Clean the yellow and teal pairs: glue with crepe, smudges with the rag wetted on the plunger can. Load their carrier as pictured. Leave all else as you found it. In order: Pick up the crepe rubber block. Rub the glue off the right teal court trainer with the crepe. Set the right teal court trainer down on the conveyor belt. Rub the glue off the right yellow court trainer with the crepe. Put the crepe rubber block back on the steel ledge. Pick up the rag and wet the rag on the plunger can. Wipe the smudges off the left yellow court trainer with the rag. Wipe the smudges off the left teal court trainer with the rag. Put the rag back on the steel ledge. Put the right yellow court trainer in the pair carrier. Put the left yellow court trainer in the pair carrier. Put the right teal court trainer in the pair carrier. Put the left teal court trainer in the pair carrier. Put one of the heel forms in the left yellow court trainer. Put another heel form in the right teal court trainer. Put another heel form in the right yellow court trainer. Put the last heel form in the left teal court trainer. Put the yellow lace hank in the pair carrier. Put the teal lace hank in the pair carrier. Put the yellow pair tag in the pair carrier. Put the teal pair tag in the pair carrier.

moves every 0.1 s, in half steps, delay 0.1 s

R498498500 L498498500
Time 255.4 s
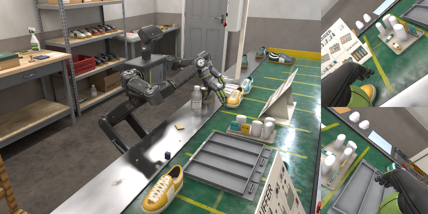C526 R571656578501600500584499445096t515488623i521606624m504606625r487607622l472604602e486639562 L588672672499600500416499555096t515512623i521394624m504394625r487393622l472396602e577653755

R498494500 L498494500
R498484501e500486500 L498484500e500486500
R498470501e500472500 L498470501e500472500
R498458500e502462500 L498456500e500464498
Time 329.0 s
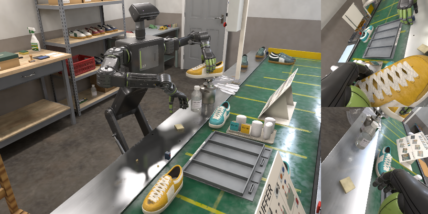C526 R516670578500600499575501566073t515503625i521590626m504591626r488591621l473592608e425612554 L571639669500600500478500597074t515500624i521410625m504411625r487411622l473412609e561606766

R490516475502538500500
R487516476502538500500
R489514477500534500500
R491512479500528500500
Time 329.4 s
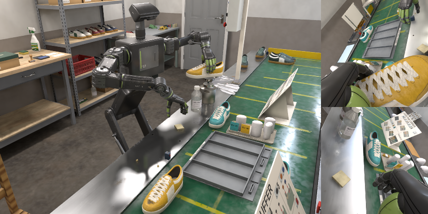C526 R514674573499600500590501543073t515503625i521590626m504591626r488591621l473592608e419612555 L571639669500600500478500597074t515500624i521410625m504411625r487411622l473412609e561606766

R493508486500522500500
R496504493
hold
hold
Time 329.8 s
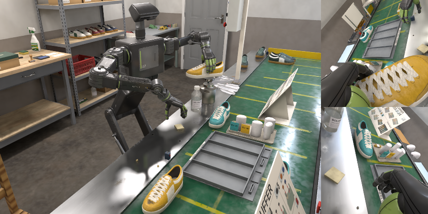C526 R514676570499600500595501531073t515503625i521590626m504591626r488591621l473592608e418612555 L571639669500600500477500597074t515500624i521410625m504411625r487411622l473412609e562606766

hold
B500501502
Lt500453493r501506500 B501503507
B503507514
B505510523
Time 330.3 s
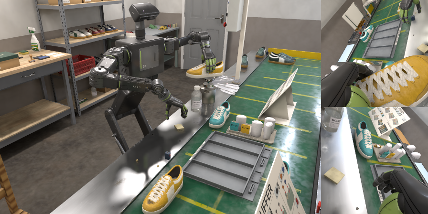C526 R515676571500600500595500532073t515503625i521590626m504591626r488591621l473592608e422612555 L572639670500600500476500597074t515500624i521410625m504411625r487411622l473412609e561606769

B506514531
B507517538
B508521544
B509524551
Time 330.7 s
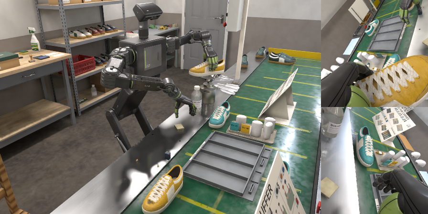C526 R532676579499600500591501542073t515503625i521590626m504591626r488591621l473592608e443612554 L579639684500600500467500594074t515500624i521411625m504411625r488411622l473412609e558606782

B510527558
B510529564
B511531568
B512533572
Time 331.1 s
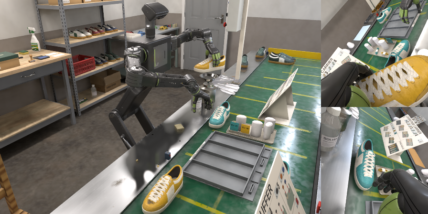C526 R560676599499600500582501557073t515503625i521590626m504591626r488591621l473592608e478612558 L587639710500600500450500587074t515500624i521411625m504411625r488411622l473412609e549606804

B513535576
B513537580
B513538582
B513539583
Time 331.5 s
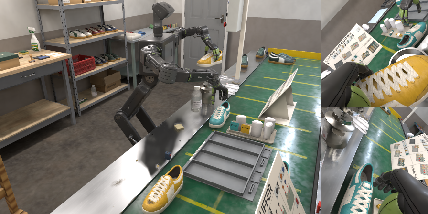C526 R591676631499600500567501574073t515503625i521590626m504591626r488591621l473592608e521612573 L591639746500600500432500573074t515500624i521411625m504411625r488411622l473412609e531606828

B513539584
B513539584
B513539583
B513538582
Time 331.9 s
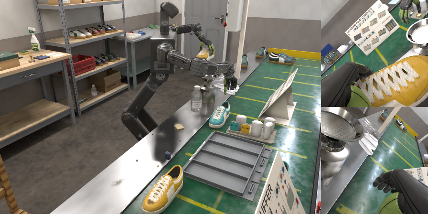C526 R614676674500600499546501589073t515503625i521590626m504591626r488591621l473592608e561612600 L586639785500600500416500554074t515500624i521411625m504411625r488411622l473412609e507606850

B513537580
B513535577
B512534573
B511532569
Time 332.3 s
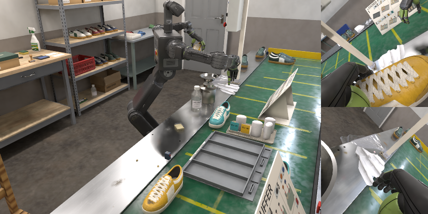C526 R626676718500600499524501597073t515503625i521590626m504591626r488591621l473592608e591612632 L573639819500600500405500532074t515500624i521411625m504411625r488411622l473412609e481606863

B511530565
B510527559
B509524553
B508521546
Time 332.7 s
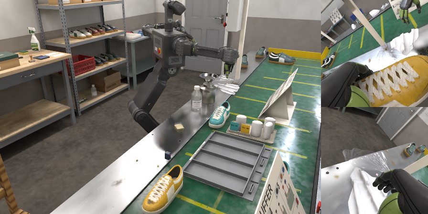C526 R627676754500600499505501600073t515503625i521590626m504591626r488591621l473592608e609612662 L556639843500600500401500514074t515500624i521411625m504411625r488411622l473412609e459606869

B507518539
B506515532
B504511525
B503507517
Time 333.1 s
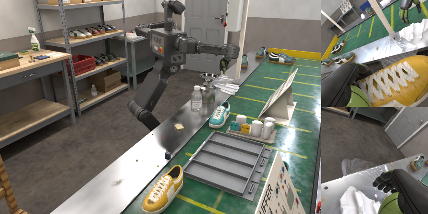C526 R625676775500600499494501600073t515503625i521590626m504591626r488591621l473592608e616612679 L544639856500600500400500503074t515500624i521411625m504411625r488411622l473412609e447606871

B502504509
hold
hold
hold
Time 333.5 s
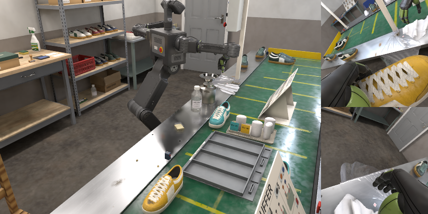C526 R625676779500600499491501600073t515503625i521590626m504591626r488591621l473592608e617612682 L542639858500600500400500500074t515500624i521411625m504411625r488411622l473412609e445606871

hold
hold
R506504493500508500500t500502500i500501500r500499500l500499500
R515512487500518500500t501511500i500496500m500497499
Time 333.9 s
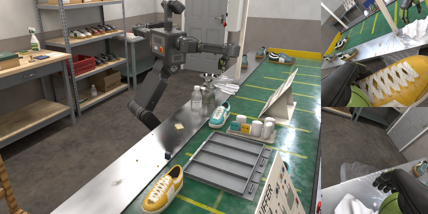C526 R625676779500600499492501600073t515503625i521590626m504591626r488591621l473592608e617612682 L542639858500600500400500500074t515500624i521411625m504411625r488411622l473412609e445606871

R523520483502528500500t500504500i500499500m500499500
R526522479502532500500t501513500i500493500m500495500
R528524478500534500500t500495499i500501499m501500500
R528526478500536500500t500494500m500501500l499504499
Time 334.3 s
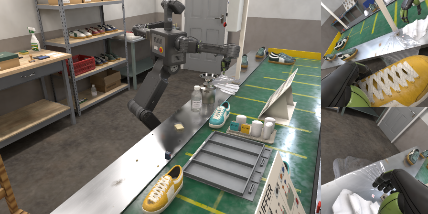C526 R630681776500600500513500599059t516513625i521586626m504588626r488590621l473588610e616613679 L542639858500600500400500500074t515500624i521411625m504411625r488411622l473412609e445606871

R530526478500536500500m500502500
R529526480500536500500i500501500
R527524480500536500500t500499500
R526522479500534500500
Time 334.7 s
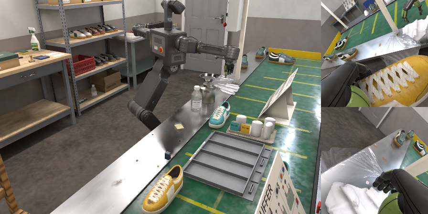C526 R637687772500600500539500592069t515505625i521589625m504589625r488590621l472591608e614616677 L542639858500600500400500500074t515500624i521411625m504411625r488411622l473412609e445606871

R523518483500526500500
R517514488500520498500
R508506494
Li499526498r501506500l501503501
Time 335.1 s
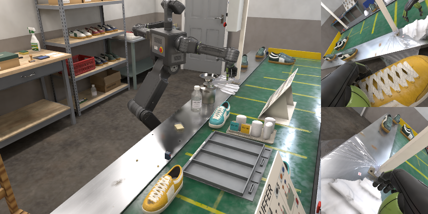C526 R641691769500600500556500583069t515505625i521589625m504589625r488590621l472592608e614619676 L542639858500600500400500500074t515500624i521411625m504411625r488411622l473412609e445606871

R499498498
hold
Ll500502500
hold
R499510498
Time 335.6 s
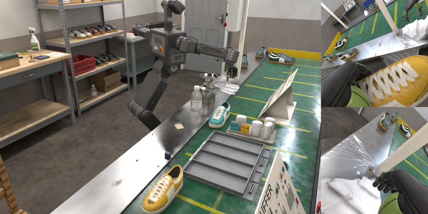C526 R641691769501600500556500583069t515505625i521589625m504589625r488590621l472592608e614619676 L542639858500600500400500500074t515500624i521411625m504411625r488411622l473412609e445606871

R499530498500500502500e502506507 Ll500503501
R498550500e503516513
R500558500e502526517
R499556498
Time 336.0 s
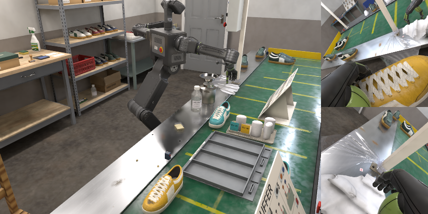C526 R641701769500600500555501583069t515505625i521589625m504589625r488590621l472592608e614622679 L542639858500600500400500500074t515500624i521411625m504411625r488411622l473412609e445606871

R499542498502502500500
R498530500
R499526498
R499518498
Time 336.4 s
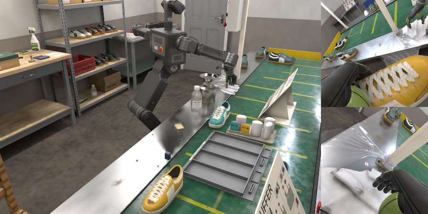C526 R641709769499600500556500583069t515505625i521589625m504589625r488590621l472592608e614627681 L542639858500600500400500500074t515500624i521411625m504411625r488411622l473412609e445606871

R500508498
hold
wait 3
R499500498
R499502498
